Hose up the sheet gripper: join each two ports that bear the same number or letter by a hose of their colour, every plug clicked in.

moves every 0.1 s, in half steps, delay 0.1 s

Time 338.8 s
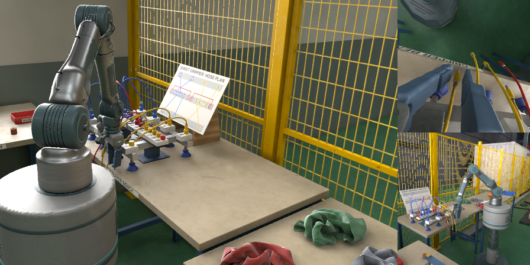C520 R411676637495599513437486576024e412525589

hold
hold
R498498497
R498498497500500500481
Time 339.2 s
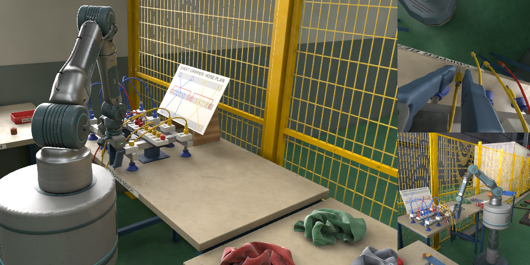C520 R412677636493599515436484576019e413525589

hold
hold
hold
hold
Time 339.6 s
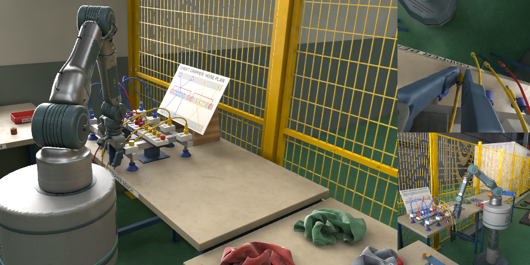C520 R412677636493599515436484576012e413525589

hold
R499466496
R498430494
R492390489503500498500
R489374485506500495500
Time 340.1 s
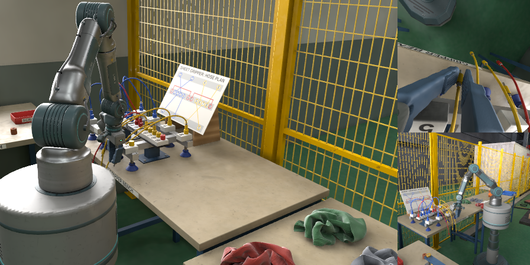C520 R412671636493599515436484576012e412521585

R501370502525502490500
R521382522543504484500
R535406542556506482500
R540428552560504484500
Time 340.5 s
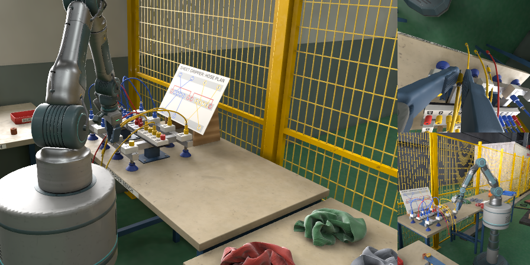C520 R411649636498596526436478574011e409504566

R551444557555502488500
R576450564540504494500
R589458562519506496500
R569474541500504497500
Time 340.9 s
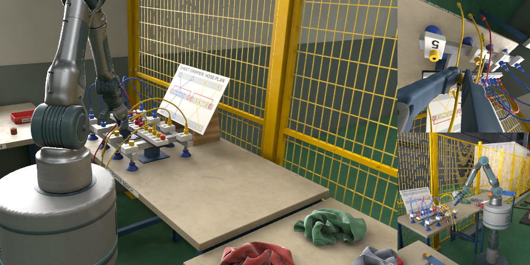C520 R422634649507578562435456562011e412501561

R538490515489502495500
R520496500487502495500
R514500499485502496500
R513500501483500497500
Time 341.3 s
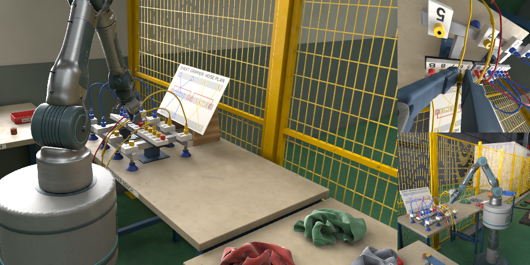C520 R432631655510580559435460565011e415502562

R517500500482500496500
R524498500484502494500
R526498501485504493500
R545504515476506488500
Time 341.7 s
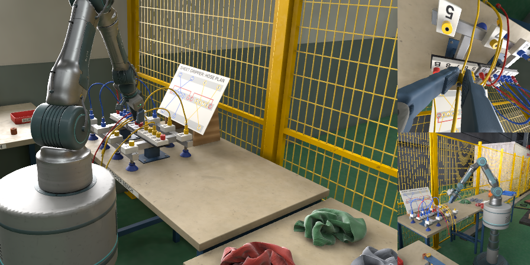C520 R436632656512586549435469569011e416503563

R575508532465506476500
R585522547470506475500
R571534550483504480500
R543538536
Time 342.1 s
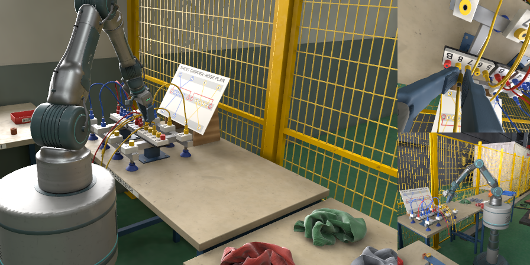C520 R448634662524592531435492575011e418510573

R521534519
R508524504
hold
hold
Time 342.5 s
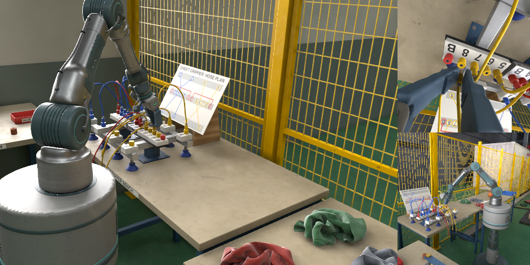C520 R455642667529591529435496576011e421517580

hold
R496504495
R495510494
R495512494
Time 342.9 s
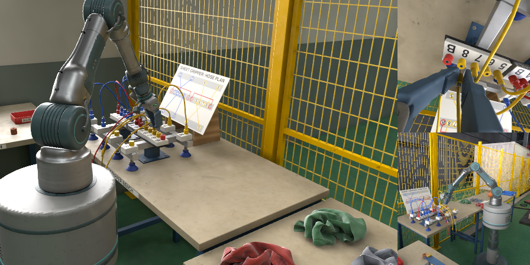C520 R455643667529591529435496576011e421517581

R498510497
R498508497
R499508498
R498508497
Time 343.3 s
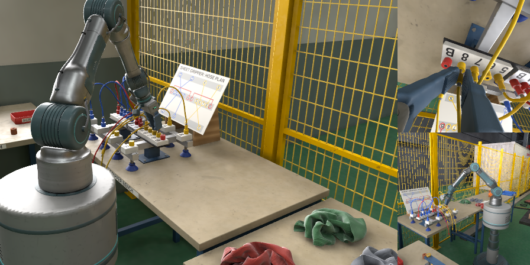C520 R454645667529591529435496576011e421519582

R499510498
R499508498
hold
hold
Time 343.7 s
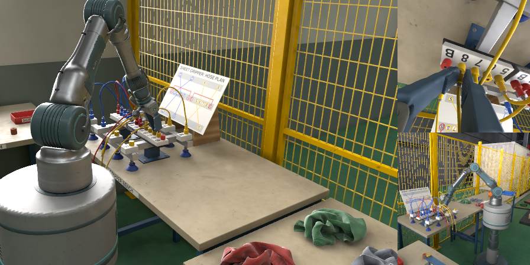C520 R454646667529591529435496576011e421519583

R499508498
R498512497
R498520497
R499524498
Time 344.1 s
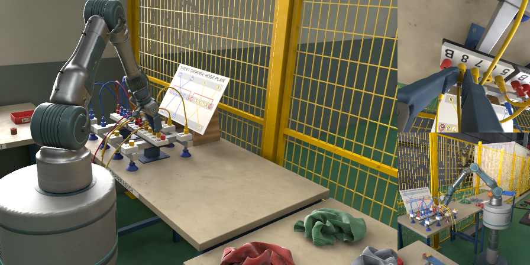C520 R454647667529591529435496576011e421520583

R499528498
R499534498
hold
hold
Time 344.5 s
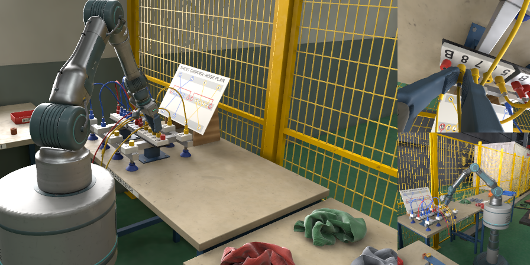C520 R454648667530590530435496576011e421520584

hold
hold
R499522498
R499514498
R499508498
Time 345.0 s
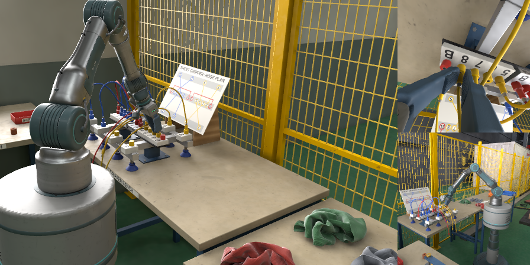C520 R454648667530590530435496576011e421520584

R499502498
hold
hold
R499502498500500500510
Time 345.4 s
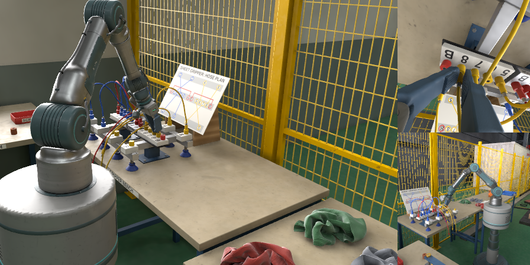C520 R454648667529591529435496576011e421520583

R499502498500500500507
hold
hold
R500492497
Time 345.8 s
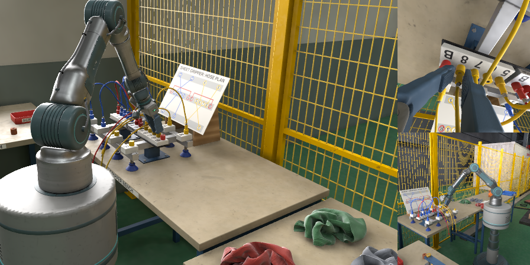C520 R454648667529591529435496576018e421520583

R506466501
R510446507
R511454505
R508480494
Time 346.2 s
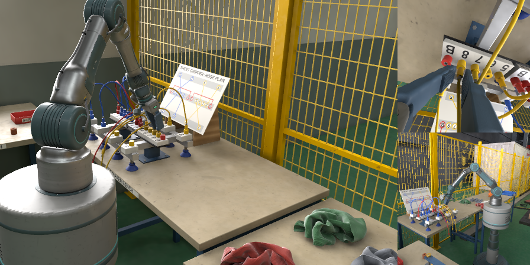C520 R455645668529591529435496576018e421518581

hold
hold
hold
R498498497500500500482
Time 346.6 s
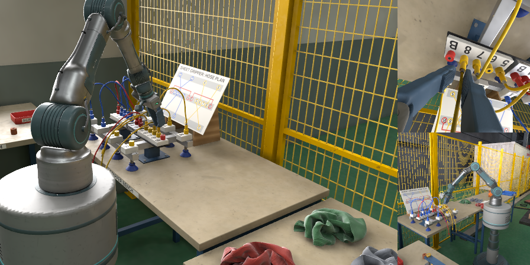C520 R457641668529591529435496576018e422517580

hold
hold
hold
hold
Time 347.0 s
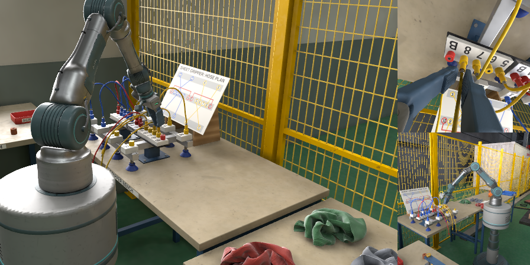C520 R456641668529591529435496576005e422517580

hold
R499502496
R500510497
R500516497
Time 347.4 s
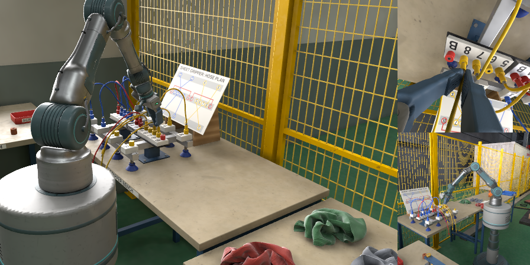C520 R456641668529591529435496576004e422517580

R499520496
R499526496
R501528494
R503528493
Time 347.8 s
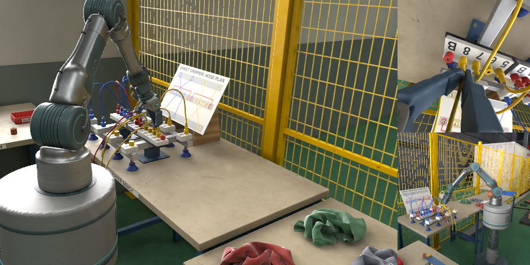C520 R456642668529591530435496576004e422518581

hold
hold
hold
R501508494
R501498494
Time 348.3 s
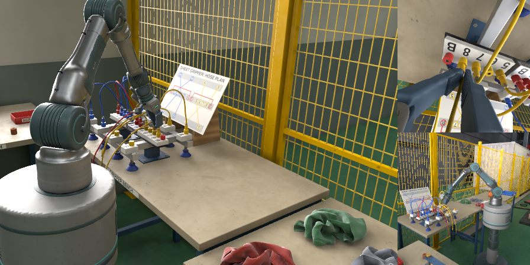C520 R456644668529591530435496576004e422519582

R501492494
R500490493
R499492496
R498494497
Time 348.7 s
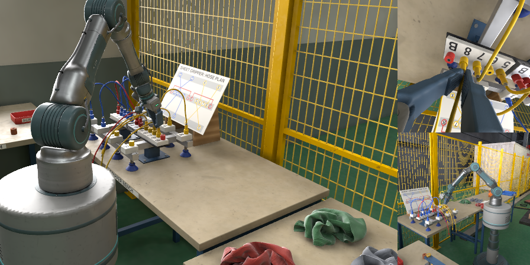C520 R457642668529591529435496576004e422518581

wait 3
R498492497
R498490497
hold
hold
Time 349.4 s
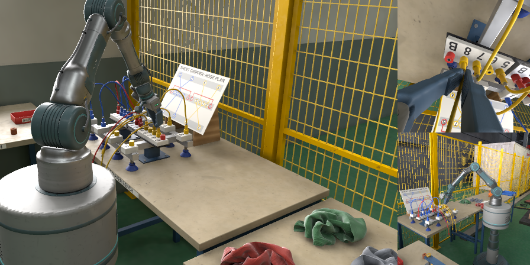C520 R456642668529591529435496576004e422518581

R499492498502500499516
hold
hold
hold
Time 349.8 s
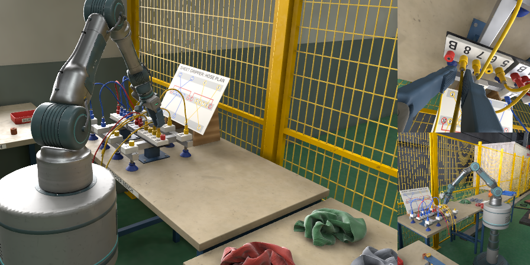C520 R456641668529591530435496576020e422517580

R499502498
R494508502
R482502496500500500504
R466484480
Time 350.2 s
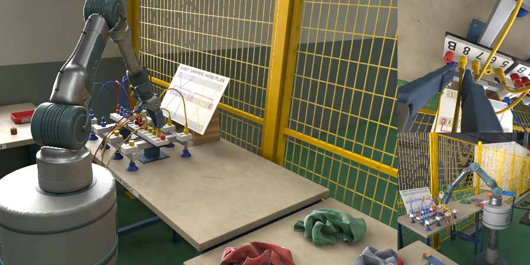C520 R456642668529591529435496576023e421518581

R443464462496502501500
R415454450487504499500
R390456461482506503500
R371468482480508507500
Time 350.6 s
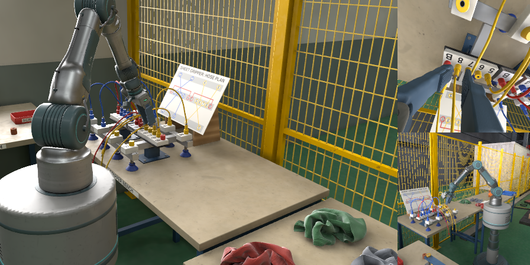C520 R446637662530592526436499577024e415512576

R365480504484506512500
R362490520487504517500
R365494528491502519500
R369498533491502519500
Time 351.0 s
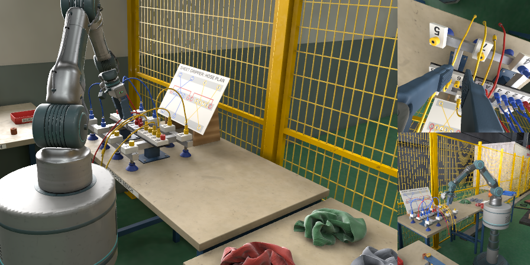C520 R416632663523596514439503580024e404512577

R383500530493500517500
R409500524496500515500
R441498513498500511500
hold
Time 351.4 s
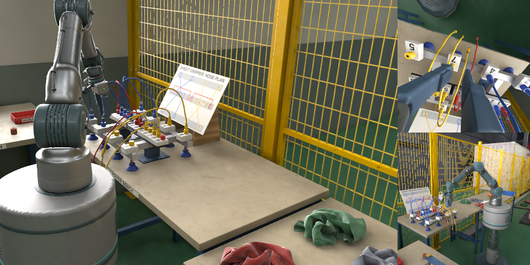C520 R396633668514599510440501580024e397517581

hold
R498498497
hold
hold
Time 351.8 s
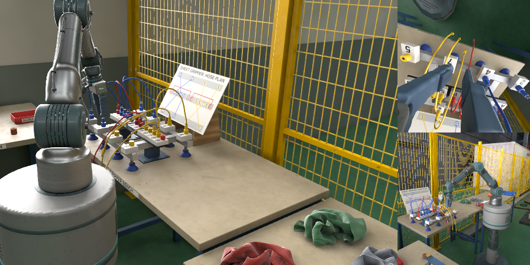C520 R394633668512599509440500580024e396517582

hold
R490524490501496502500
R480554482504494505500
R470586475503490508500
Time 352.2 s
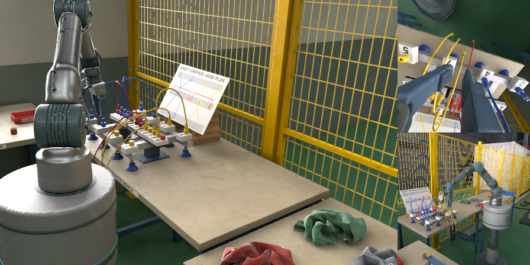C520 R392636667511599510438499579024e396518582

R468600476504490509500
R475610479504490509500
R485608489505492506500
R500592503504496505500
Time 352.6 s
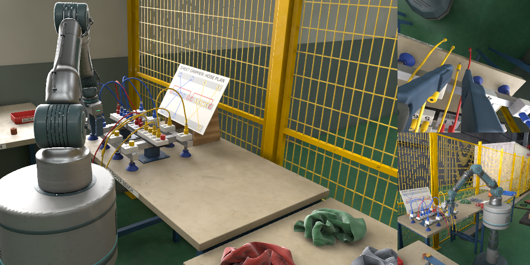C520 R387656664505599513434494575024e394523588

R509572513
R514548517
R511532512
R506514505
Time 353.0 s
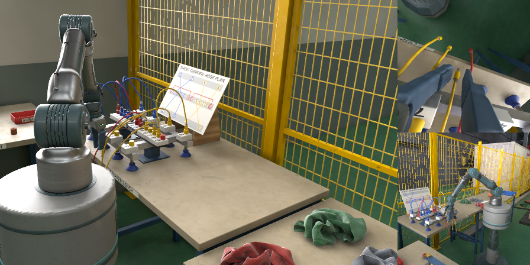C520 R389671666503599513433492574024e395533595

hold
hold
R499496498
hold
hold
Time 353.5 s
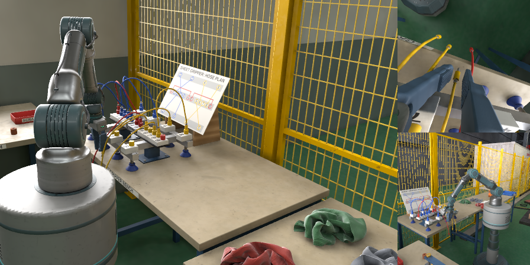C520 R389672667503599514433492574024e395535596

R502508499
R506518501
R510524503501498502500
R508520501500498503495
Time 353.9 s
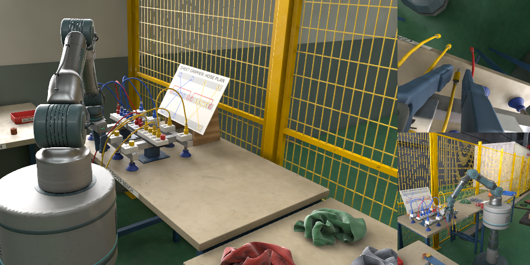C520 R390674667503599514433492574024e395537597

R508512497
R505502494
R503498493
hold
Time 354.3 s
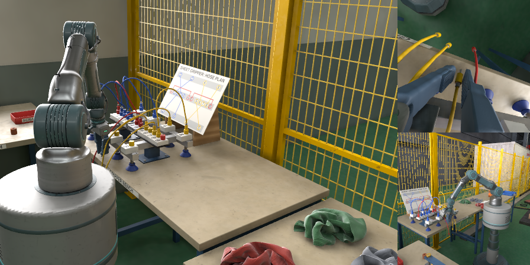C520 R392677668502599513433492573019e397539599

hold
R499498498500500500481
hold
hold
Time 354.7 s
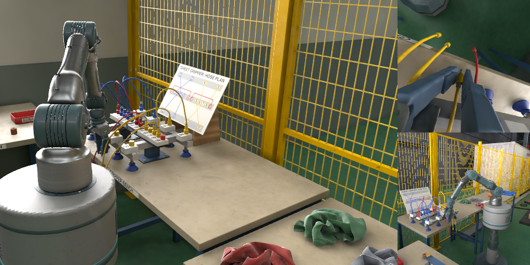C520 R392677668502599513433491573012e397539599

hold
hold
hold
hold
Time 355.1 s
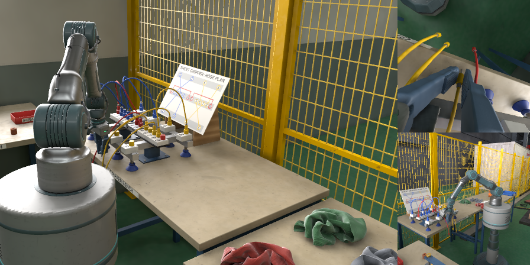C520 R392677668502599513433491573012e397539599

R498468497
R496434495503504500500
R489398488504510502500
R483382480504516505500
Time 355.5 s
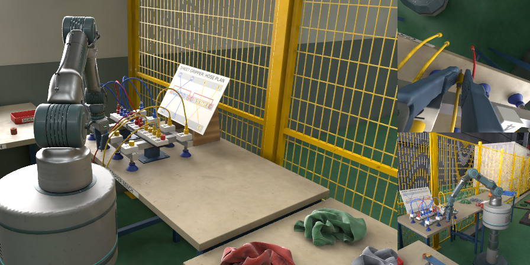C520 R391669667502599515434490574012e397535596

R487370485507524507500
R504370492510532507500
R544386503511536502500
R583406509509538496500
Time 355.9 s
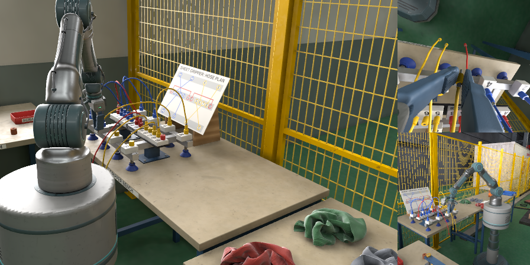C520 R391644665501598521449483584012e397518583

R611434514506538488500
R624454519503536483500
R631474524498532477500
R633488530496526471500
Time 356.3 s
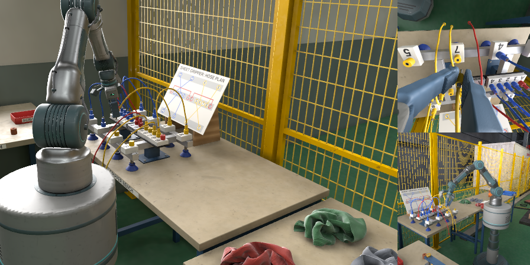C520 R413632669513597522470482594012e404513578

R628504541494514465500
R617518549494500460500
R592532545494492465500
R562540534496490474500
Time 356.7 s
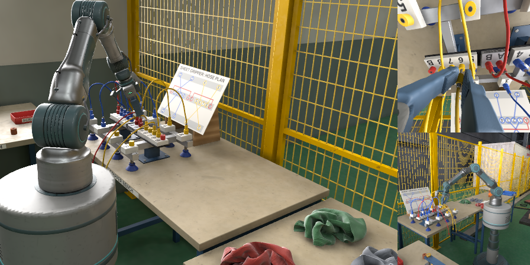C520 R437634678536592516474493596012e409521586

R534538517
R519534506
R507520500
hold
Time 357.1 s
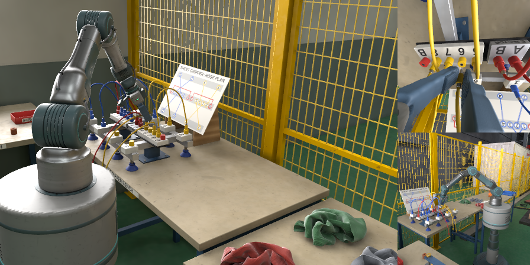C520 R444642682542589516471496596012e411529593

hold
hold
hold
R499506496
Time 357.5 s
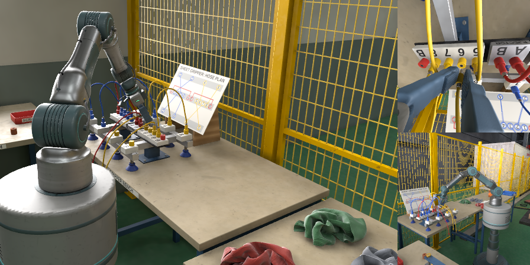C520 R444642682543589517471496595012e411530593

R499514496
R499516496
R498512497
R498510497
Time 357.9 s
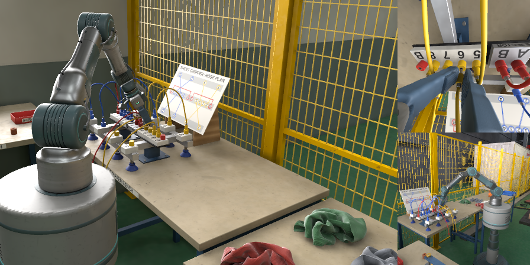C520 R444645682542589517471496595012e411531594

R499508498
R500508497
R500512497
hold
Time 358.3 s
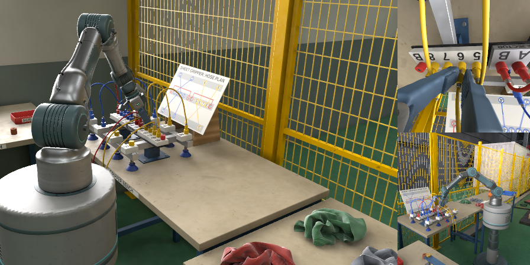C520 R444646682543589517471496595012e411532595

hold
R500516497
R500520497
hold
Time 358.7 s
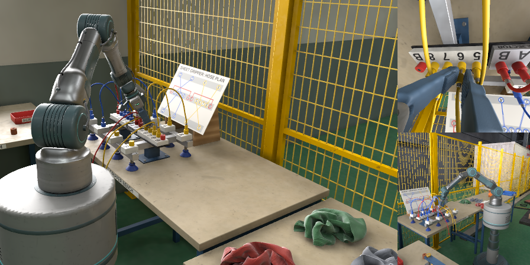C520 R444646682543589517471496595012e411532595

hold
R500510497
R500502497
R500500497
hold
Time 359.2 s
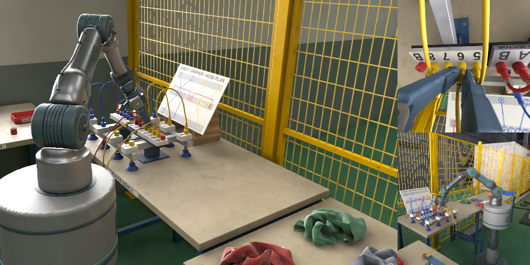C520 R444646682543589516471497596012e411532595

hold
R499496496
R500492497
hold
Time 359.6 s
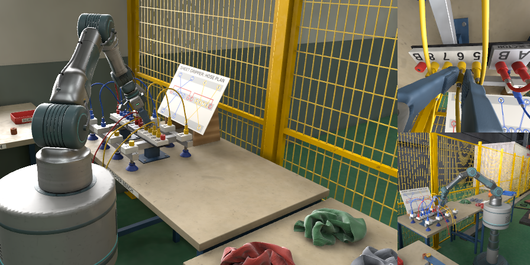C520 R444646682543589517470496595012e411532594

R503494498
R503498498
R503502498
R500504497
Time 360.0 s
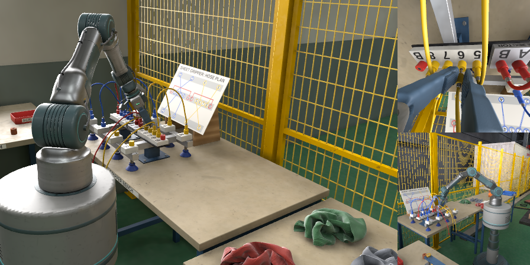C520 R445646682542589517470496595012e412532594

R498506497
R498508497
R499510498
hold
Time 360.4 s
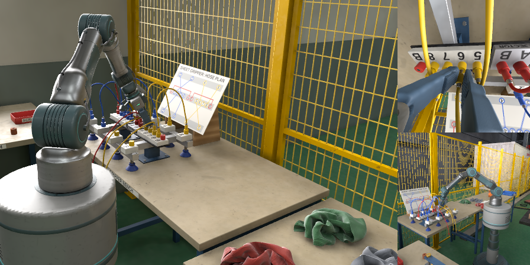C520 R445647682543589517471496596012e412532595

hold
hold
hold
hold
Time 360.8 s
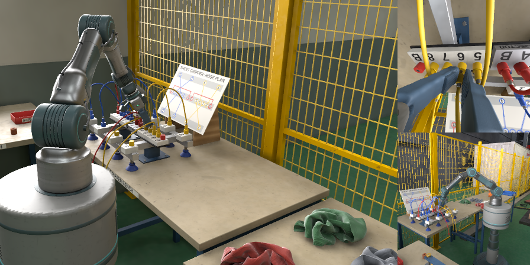C520 R445647682543589516471496596012e412533595

R500508497
R500510497
R500510497
hold
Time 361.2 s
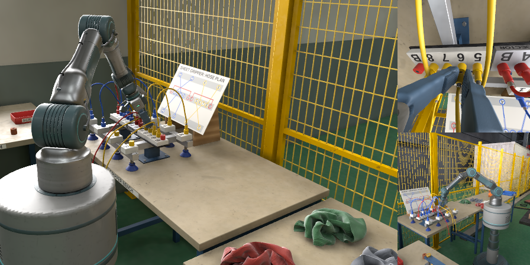C520 R445648682543589517471496596012e412533595

hold
R500500497
R500498497500500500510
R500496497500500500506
